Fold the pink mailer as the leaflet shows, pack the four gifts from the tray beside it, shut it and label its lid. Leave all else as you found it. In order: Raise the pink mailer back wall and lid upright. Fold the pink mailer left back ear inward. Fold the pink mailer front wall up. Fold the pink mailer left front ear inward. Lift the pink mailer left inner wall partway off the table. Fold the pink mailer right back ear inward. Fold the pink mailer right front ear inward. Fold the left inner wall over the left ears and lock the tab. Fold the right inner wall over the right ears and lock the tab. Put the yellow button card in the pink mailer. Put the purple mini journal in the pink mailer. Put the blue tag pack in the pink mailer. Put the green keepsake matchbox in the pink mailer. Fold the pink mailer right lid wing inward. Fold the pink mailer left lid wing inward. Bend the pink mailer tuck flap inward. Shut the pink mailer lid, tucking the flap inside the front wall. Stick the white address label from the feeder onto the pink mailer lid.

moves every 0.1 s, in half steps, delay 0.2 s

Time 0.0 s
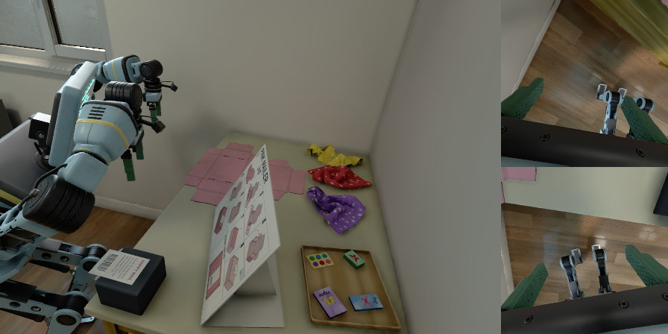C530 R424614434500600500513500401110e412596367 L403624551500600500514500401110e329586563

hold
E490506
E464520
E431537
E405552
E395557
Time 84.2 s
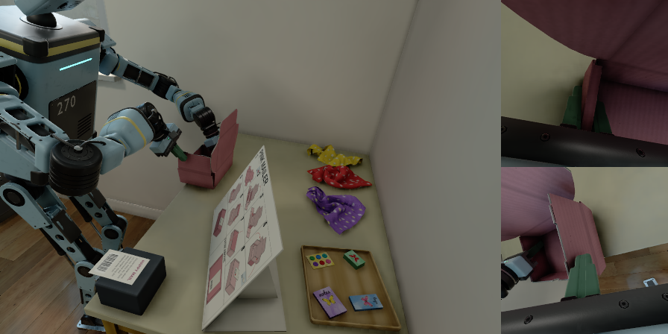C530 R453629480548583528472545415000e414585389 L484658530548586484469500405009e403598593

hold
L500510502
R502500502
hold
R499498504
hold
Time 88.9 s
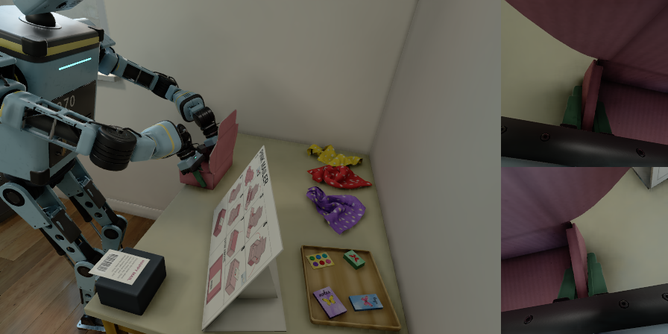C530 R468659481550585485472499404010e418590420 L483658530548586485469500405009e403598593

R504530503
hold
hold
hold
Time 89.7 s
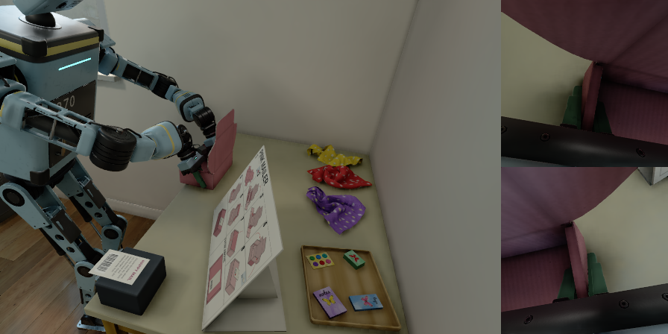C530 R468660481548586485472500404009e418590420 L483658530548586485470500405009e402598593

R561500523501478496500 L525504527499474496500
R573502526501472496500 L527504531498468498500
R576502528501468496500 L523504529500464498500e506504487
R574502530501468496500 L517506528500464498500e507504485
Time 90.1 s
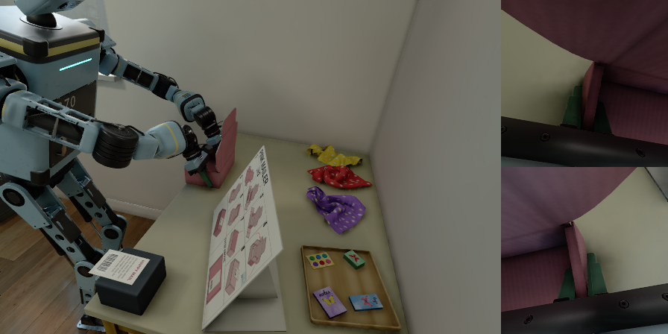C530 R478660484551586492485500401009e419588423 L487657535551586491483500401009e403599592

R568502531501468496500 L512506523500464498500e505508485
R560502529501470496500 L509506520500466498500
R546504525503474496500 L504506513500470498500
R533502520503480496500 L501506508500476498500
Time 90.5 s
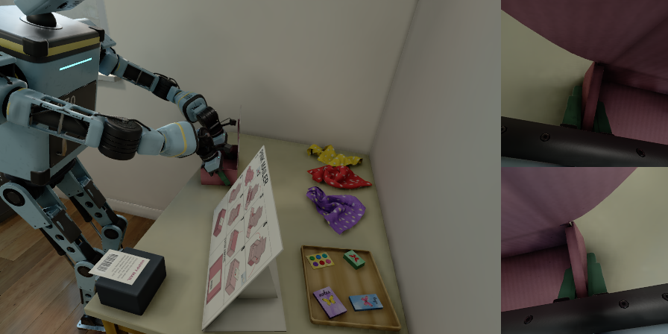C530 R493659489551586504508499400009e419587432 L490657541552585504507500400009e404600589

R516502513
R504502509503496496500 L500506500500492498500
R501502506
hold
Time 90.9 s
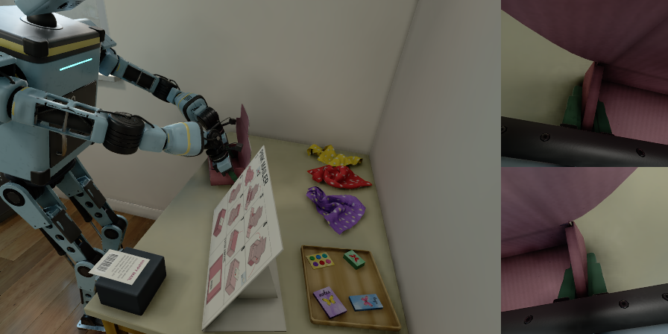C530 R498659492550586510520499402009e418587437 L490657542551585509518500402009e404600589

R501504506503500496511 L502506498500496498511
R499500504 L500502498
R496492501500498498511 L498496500500496500508
R494466499499500506500 L496468499499496506500
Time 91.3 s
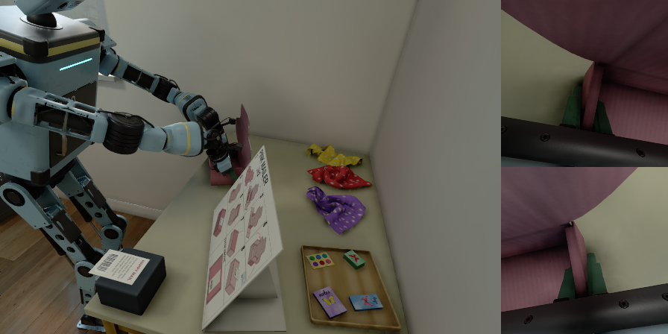C530 R499659492551585510520500402020e418587436 L490657542552585510519500402020e404600589

R492434499498500512500e518456481 L494434499496498511500
R491414496497500516500e519444483 L491412496495500517500
R485410491496498520500e518446481 L485410495496504520510
R479418460499492516500e516454436 L477420494502522521500
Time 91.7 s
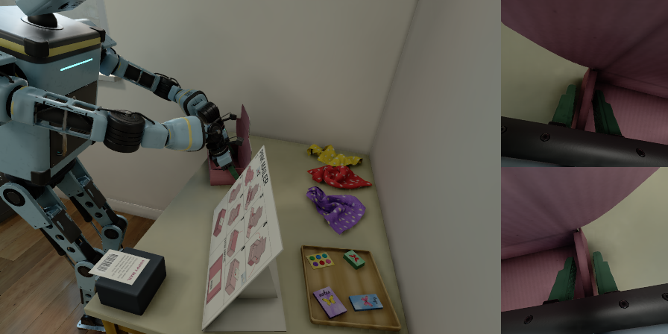C530 R497649492546588509520500402025e421579432 L489647542546588509520500402025e406595590

R473434424502488511504e513464388 L468440496510542524508
R471438405504484509500 L464444495512554523500
R465440402504482509500 L462446495512556523507
R463438404503482507500 L468446498510556522500
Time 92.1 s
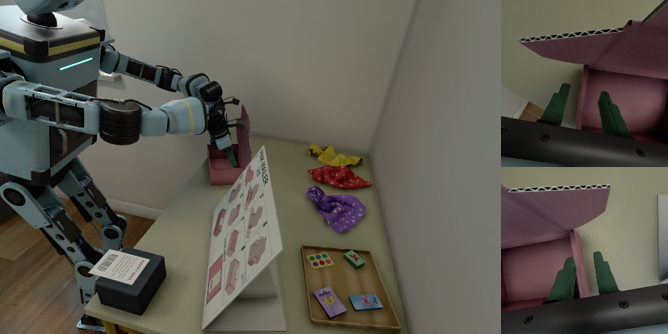C530 R492632481536592512526502404029e424571412 L483631542533594505499506400043e409587593

R461442401503484507500 L472452499510558520500
R457448401506486503500e462474387 L480458498509560516500e509464504
R455450400506486499503e450474387 L486462497506560513504
R452454398505486497500 L490464498504560511500
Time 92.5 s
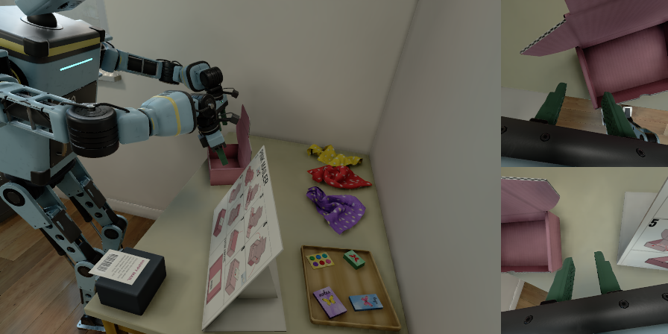C530 R484619460530593518538506408029e418565387 L476620542520598503456512411050e411579595

R450458399505486495500 L490468498502562511500
R447458401507488495500 L492470499502562511500
R446458398507488497503 L494468499502560511504
R448458399507486497500e411482419 L494468497504560509500
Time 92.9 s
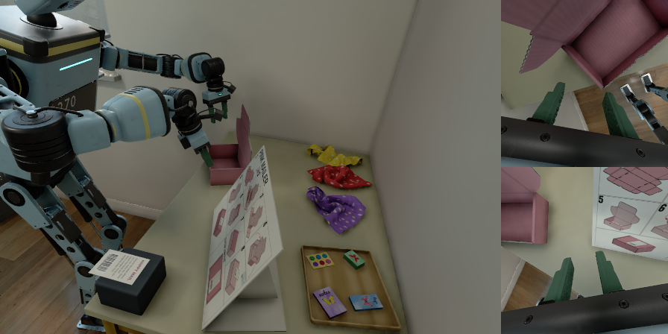C530 R473608439531591526547508412032e403562364 L474612541512599499420509441054e412574595

R448458399507486495500 L492468497504562509500
R448458399505488495500 L492468497502562511500
R447458401505488497500 L492470497502558511500e511460494
R448458399505488497500 L496480499503538507500e506462499
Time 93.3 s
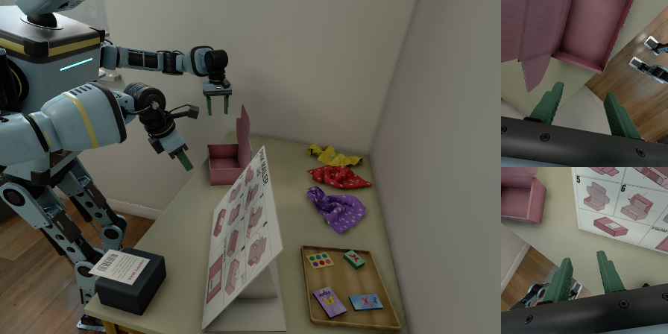C530 R461599417532589533556511418035e383559348 L472605541504600499402504483058e415570593

R448458399507488497504 L500492502502514502500
R449458401507486495500 L500502500500502500500
R447458401505486495500 L500502500
R447458401505488497500
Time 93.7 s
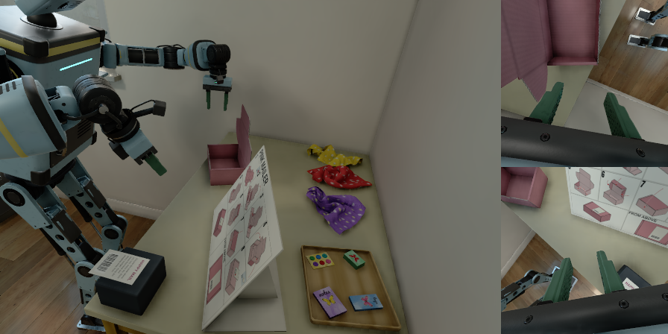C530 R450589395531586540564513424039e362556340 L471602541499600500400499506058e416565592

R449458401505488497500
R449458401505486495500
R447458401505486495504
R447458401505488497500
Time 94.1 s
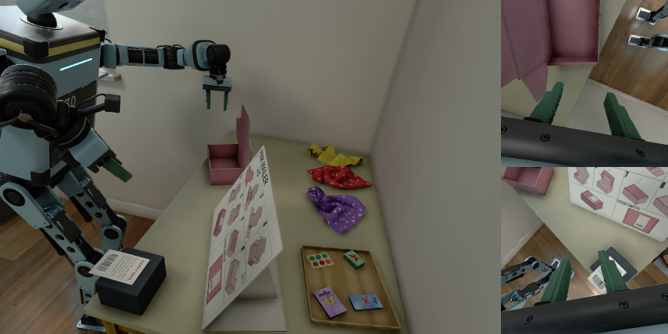C530 R438580373530583547571513431039e347554337 L471602541500600500400500506058e416565593

R447458401507488497505
R449458401507488495500
R450460405505488495500
R469474439502492498500
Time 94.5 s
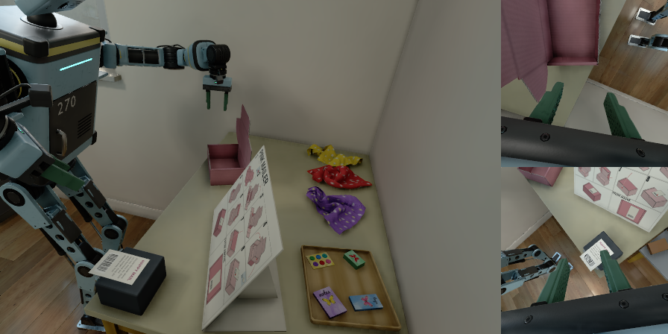C530 R426570351528580554578514439044e340553337 L471602541500600500400500506058e416565593

R490492480
R502500500
hold
hold
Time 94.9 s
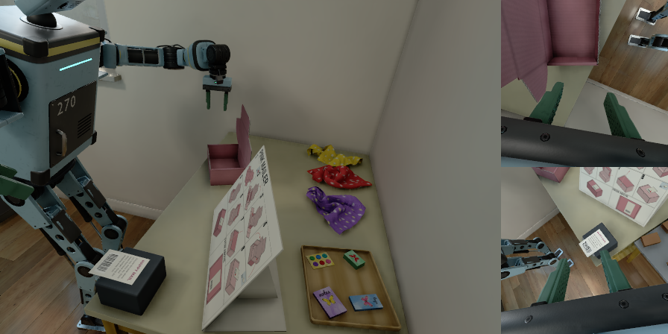C530 R420566341527578557581514443044e341553337 L471602541500600500400500506058e416565593

hold
hold
R500502498 L496498499
hold
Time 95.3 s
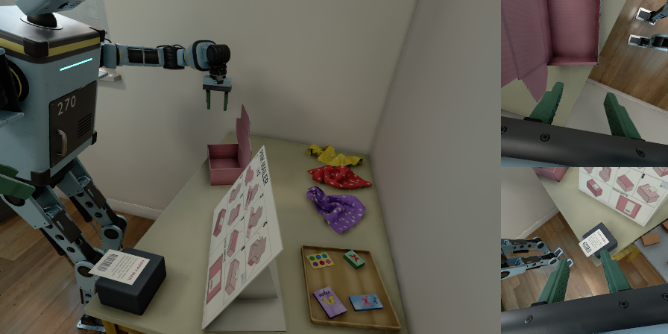C530 R420566341527578556581514443044e341553337 L471602541500600500400500506058e416565593

hold
hold
R500502500 L500504500
R502516498500500502500e504512501 L500520500500500502500e505532497
R504536499e506524499 L500540500499500504500e511568494
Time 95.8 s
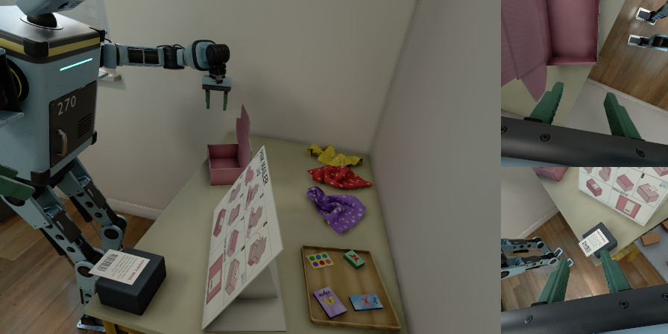C530 R420566341527578556581514443044e341553337 L471602541500600500400500506058e416565593

R504552501500500502500e500530500 L500558500e515588497
R500554500e494528501 L500554500e514588499
R498548500e493528503 L498546500e513580498
R498538500e493528503 L500538500e513570496
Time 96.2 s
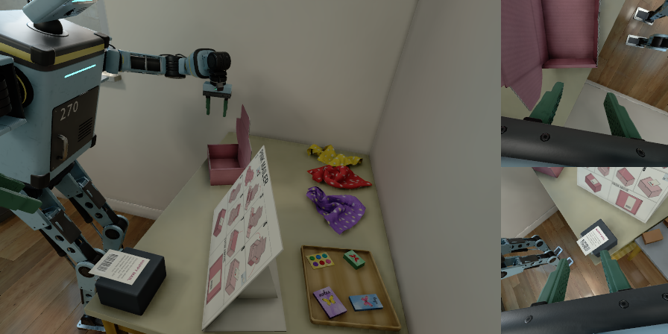C530 R421575341525579556581515443044e340559338 L471612541498600500400498506058e418582592

R498534500e495526503 L500532500e511560496
R498532502e495524503 L500530500e510550500
R498526502500500498500e495524503 L500524500500500498500e510540502
R498516500e497524504 L502514502e509528504
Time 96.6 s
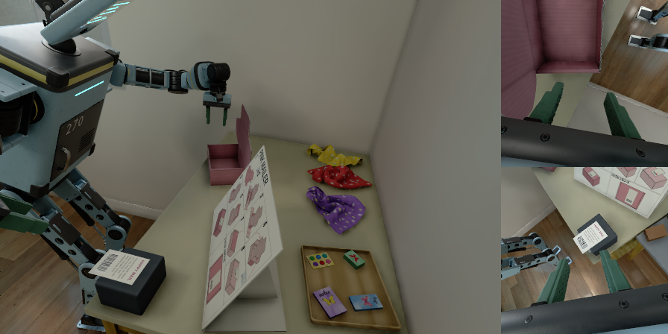C530 R421584341526579556581514443044e339565338 L471620540498600500400499506058e420596592

R498502500500500498500e500510502 L502500500500500498500
R498500500e498500502
hold
hold
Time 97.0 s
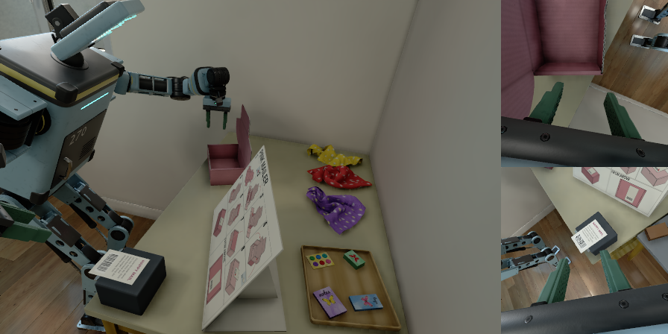C530 R420586341527578556581513443044e339567339 L471622541500600500400500506058e422599592

hold
R500498500 L500498500
R500486500500500498500e498486500 L500484500e498484500
R500470500e496470499 L500466500500500498500e494466499
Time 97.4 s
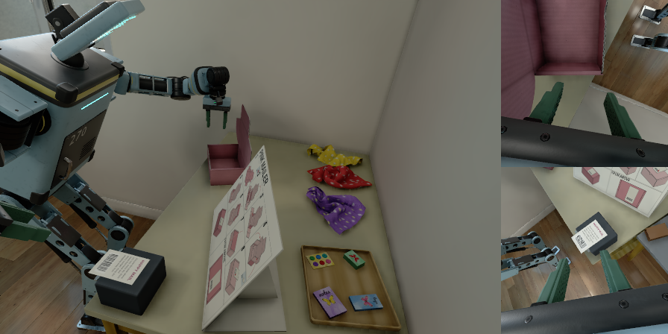C530 R420586341526578556581513443044e339567339 L471622541500600500400500506058e422599592

R498456500500500498500e496460499 L500452500e492454497
R498446500e500460498 L500446500500500498500e493452493
R498444500e503462496 L500444500e494452491
R500452500500500498500e500464498 L500452500e489454492
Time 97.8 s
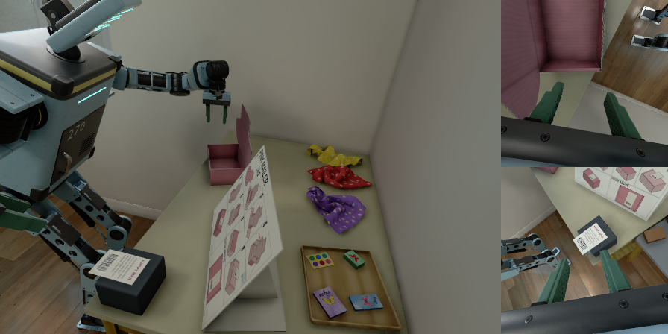C530 R420578341528578556581512443044e338560338 L471613541501600500400501506058e421590591

R500458500e498464498 L498458500500500500500e487458492
R498460500e500466498 L498460500e486458489
R498460500e502468498 L500460502e484456489
R502464500e505470497 L500466500e482458487
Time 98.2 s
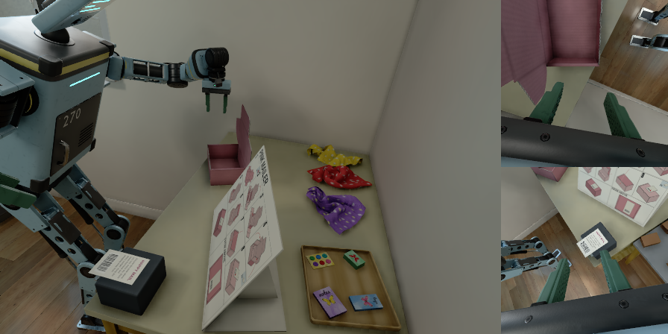C530 R420567340528577557581512443044e338552338 L471602540502600500400502506058e419580589

R504472501500500502500e507476497 L498476500500500502500e481462484
R504488501499500504500e508482499 L498494500499500504500e479470482
R506504499499500504500e508494499 L500510500501500504500e486492485
L500514500
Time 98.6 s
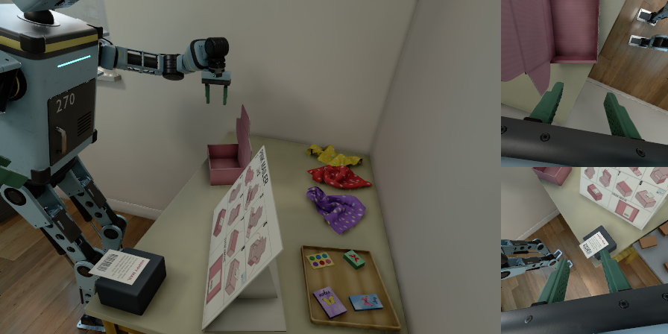C530 R420560341528578557581512443044e340547338 L470595541501600500400501506058e414571586

R502506500500500502500
hold
hold
hold
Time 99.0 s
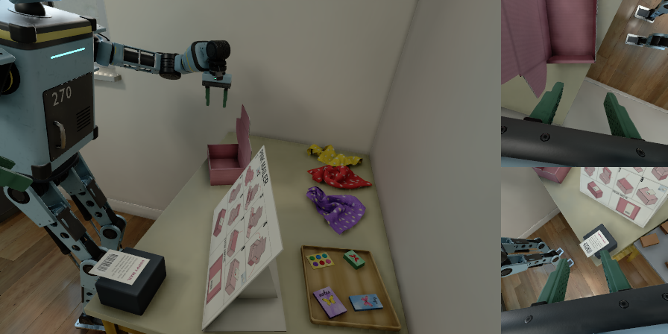C530 R421561341526578556581514443044e340547338 L471597541500600501400500506058e414572585

B502497504
B505493510
B508489518
B510484524
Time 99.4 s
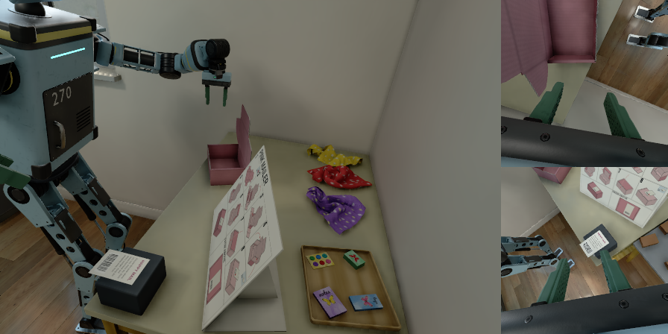C530 R422560341526578556582513444044e343547336 L470596541500600500400500505058e413572585

B513480530
B516477536
B519474542
B521471546
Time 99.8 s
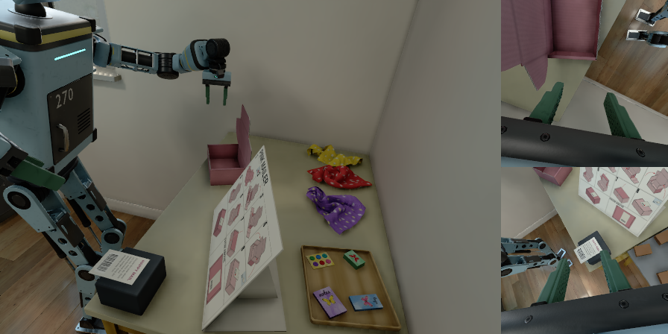C530 R438560340522578558586513450044e362547329 L470596544500600501400500497058e410572583

B523468550
B524466553
B525465555
B526464556
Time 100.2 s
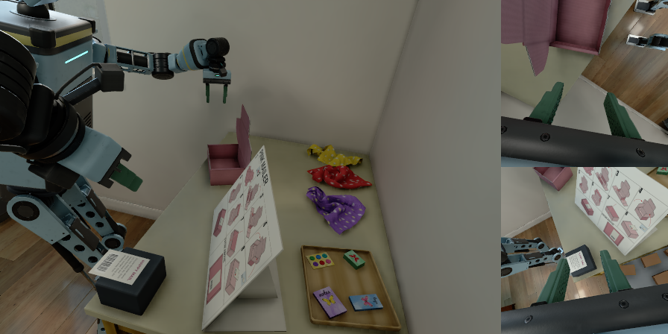C530 R467560343513578561592513463044e394547321 L470596550500600500402500483058e404572579

B527464557
B526464557
L502500501 B525465555
B524466553
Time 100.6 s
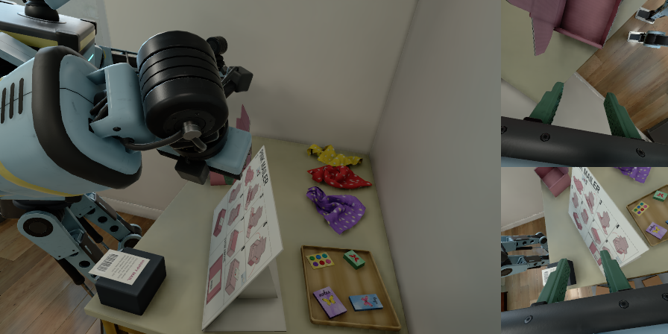C530 R501561352502578562597513480044e433547318 L468596556500600501406500466058e398572573

B524468551
B522470548
B519473543
B517476538
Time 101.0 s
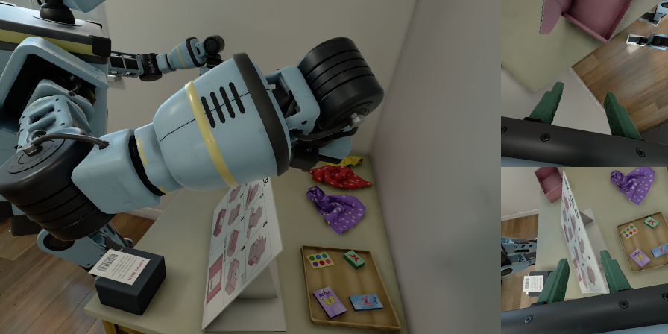C530 R530561365492578562599513495044e468547321 L465596561500600501413500451058e393572568

B514480532
B511483525
B508487519
B506492513
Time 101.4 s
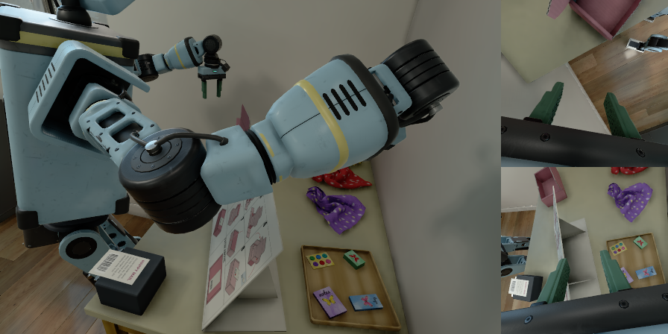C530 R549561377485578560599514506044e490547325 L463596565500600500419500442058e391572563

hold
hold
hold
hold
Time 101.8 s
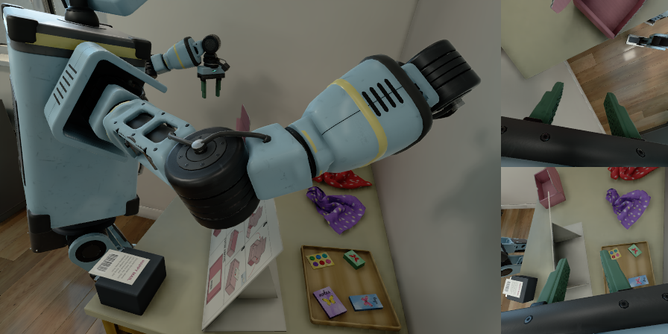C530 R554561381483578560599514509044e495547327 L463596566499600500420500439058e391572563

hold
hold
hold
hold
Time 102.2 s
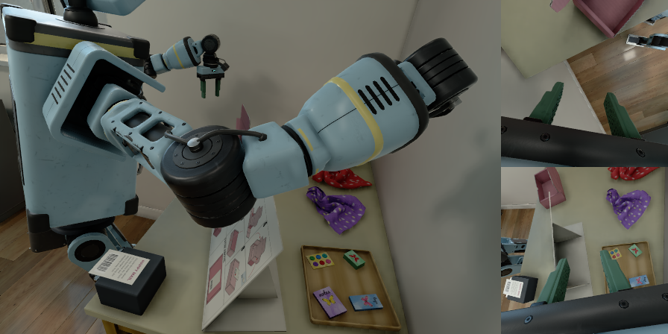C530 R554561381484578560599513509044e495547327 L462596566500600500420500440058e390572563

hold
hold
E499500
E487500
E460500
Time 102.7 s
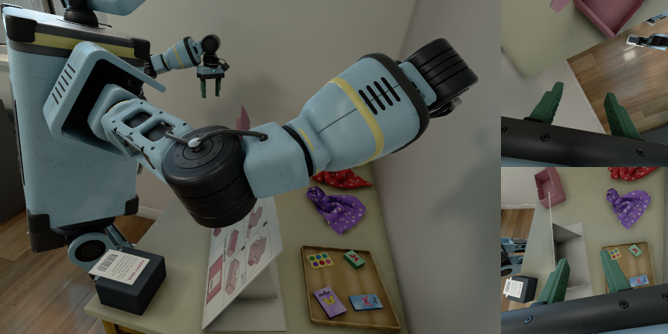C530 R554561381484578560599513509044e495547327 L462596566500600500420500440058e390572563

E426500
E395500
E377500
E375500
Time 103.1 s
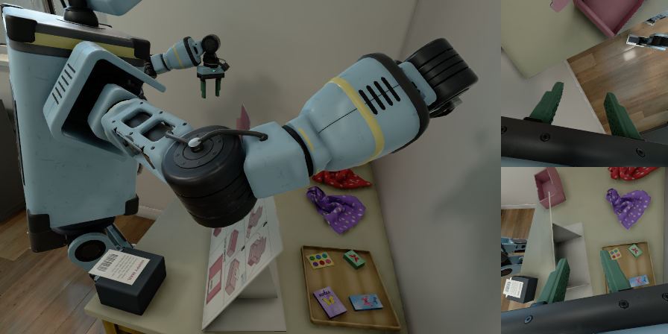C530 R554561381484578560599513509044e495547327 L462596566500600500420500440058e390572563

E389500
E418500
hold
hold
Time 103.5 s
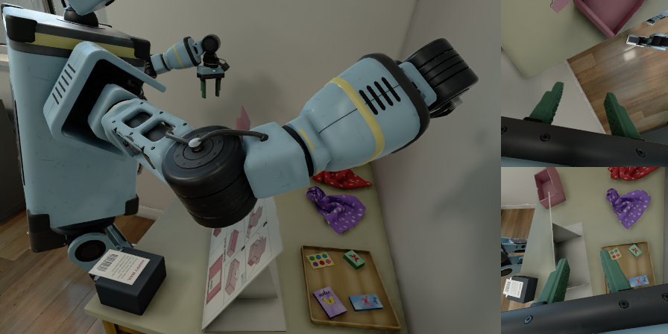C530 R554561381484578560599513509044e495547327 L462596566500600500420500440058e390572563

hold
hold
hold
hold
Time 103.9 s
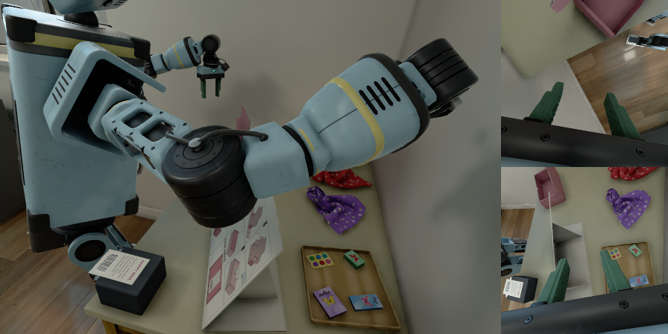C530 R554561381484578560599513509044e495547327 L462596566500600500420500440058e390572563

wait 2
R502504500500502502500
R504510502498504504500
R504516506496508506500
R505524508493512508500
R509532511491516511500
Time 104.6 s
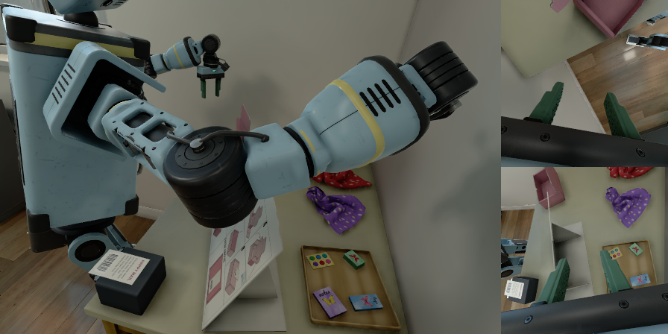C530 R554562382484579559599516506044e495547327 L462596566500600500420500440058e390572563

R511538513489518513500
R511546515489520515500
R511552517487524515500
R513556519485528517500e512508507
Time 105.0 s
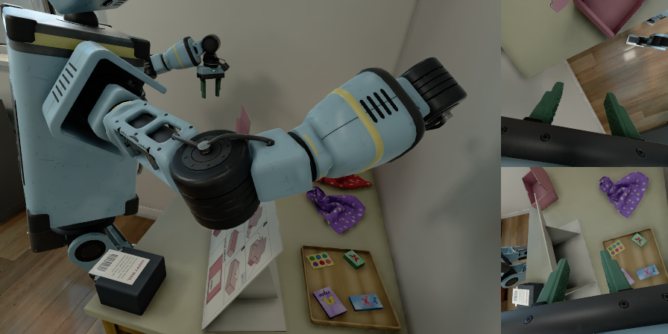C530 R556571384483582555596526491044e497549328 L462596566500600500420500440058e390572563

R513560519483530519500e515508513
R513564521481532519500e517508515
R510568523479532517500e515510515
R509568521479532515500e515510515
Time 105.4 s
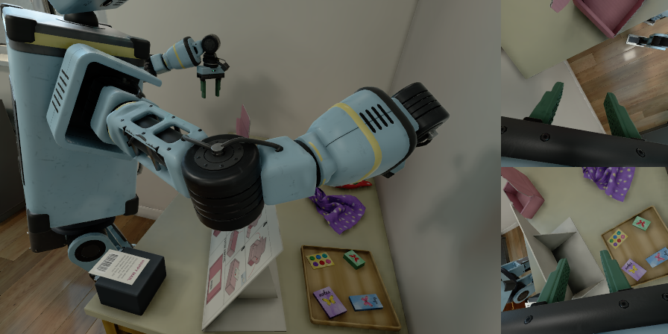C530 R559584388484586548587535467044e499551331 L462596566500600501420500440058e390572563

R507568521477534514500e513506515
R505568518477534512500e513502515
R505568516477534510500e515504517
R503566514477534508500e515502517
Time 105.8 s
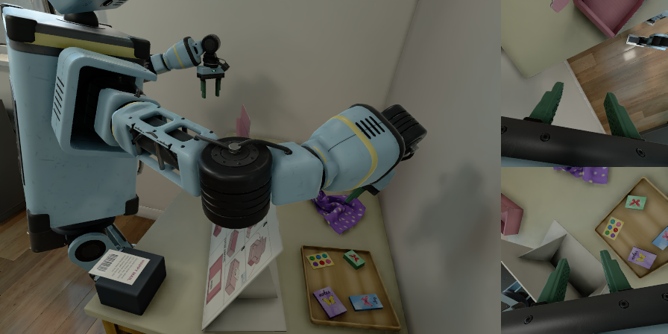C530 R561599393485592537572536440044e502553334 L462596566500600501420500440058e390572563

R503562512476534506500e513498517
R503556508478532502500e515496517
R504554504480532501500e513496515
R502550502480530501500e511498515
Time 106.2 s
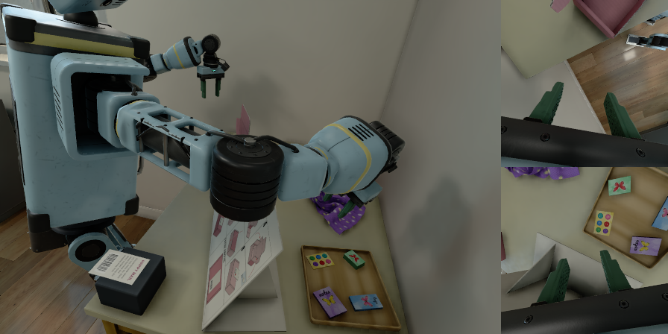C530 R561612395488596524552527419044e505552338 L462596566500600500420500440058e390572563

R502542500482528499500e511496515
R502540496484526497500e509492513
R502536494484524497500e507492511
R502530494486522495500e507494511
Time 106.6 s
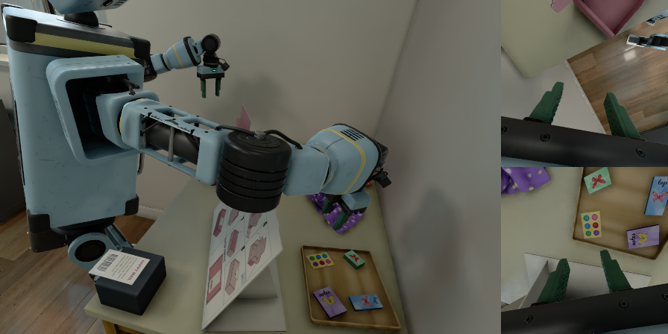C530 R562623395493599513533514407044e507551341 L462596566500600500420500440058e390572563

R502526494488518495500e505494508
R503520492490516495500e505492508
R501520492490514495500e504494506
R502512494494512496500e504498504
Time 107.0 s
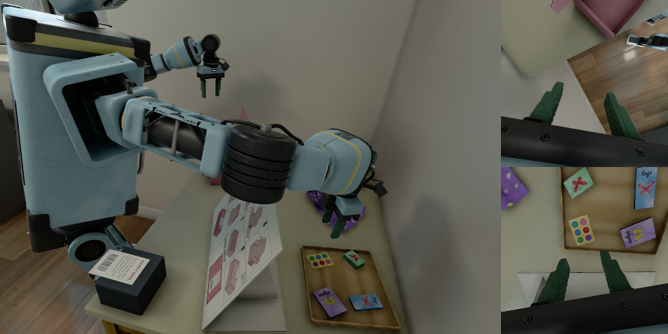C530 R562629394497600504519504402044e509550343 L462596566499600500420500440058e390572563

R502510496496508498500e502496504
R500508496496504500500
R500500498498502498500
hold
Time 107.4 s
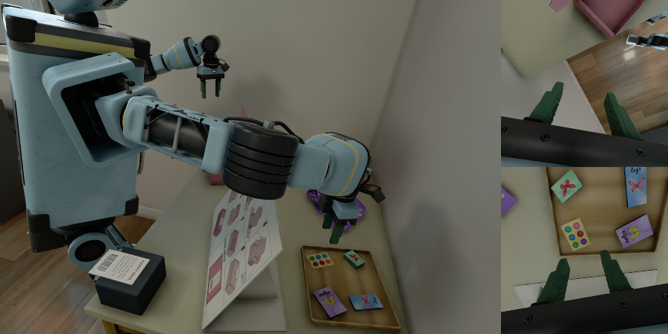C530 R563630393500600500513500401044e509549344 L462596566500600501420500440058e390571563

hold
hold
hold
R498526506500494504505
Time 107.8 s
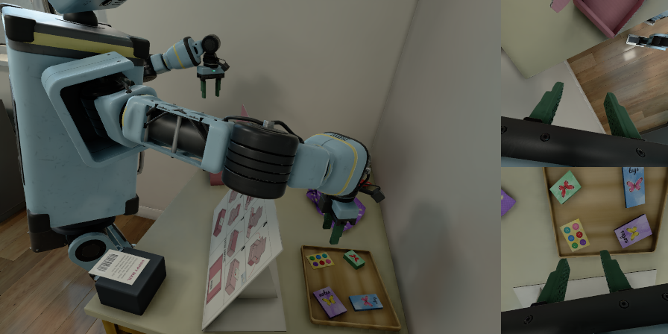C530 R563631392500600500513500401044e509549344 L462596566500600500420500440058e390572563

R497550512500486506510
R497560514498484506500
R497558514500484506506
R495558514500484506500
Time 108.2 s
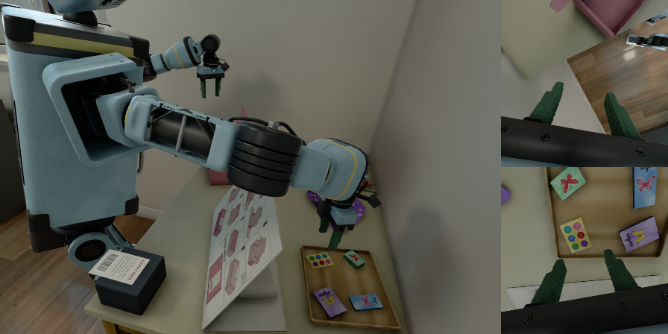C530 R562639394497600499520500402054e512551349 L462596566500600500420500440058e390572563

R495554512500484506500e517514537
R497532508
hold
R500500500500500500500
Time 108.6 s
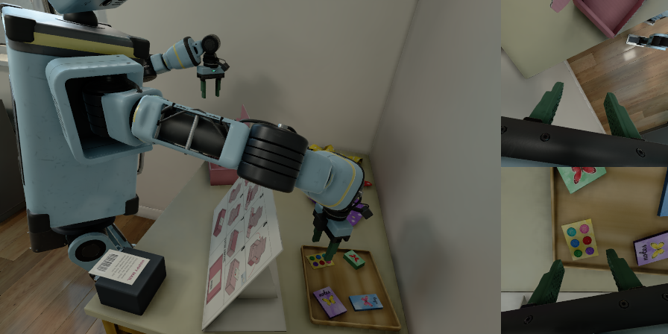C530 R561650397493600498530500405060e515555356 L462596566499600500420500440058e390572563

hold
R500504498
R502526498
R502548498
